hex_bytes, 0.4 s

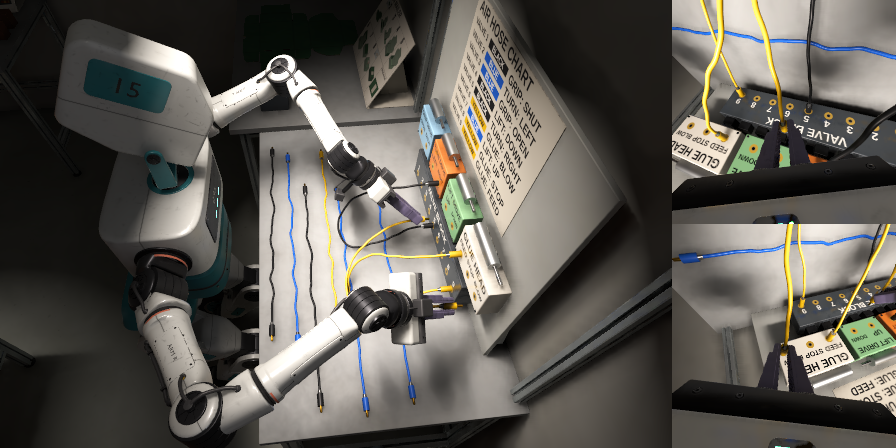R 233 821 371, 71 64 31, -2 -42 91, 13. L 210 888 653, 74 64 -21, -11 42 90, 13. Base. Camera 1037, 0 82 58, 100 0 0

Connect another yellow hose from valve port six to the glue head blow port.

84489793974987D751FF49F48BAA96814819823FF8800800800
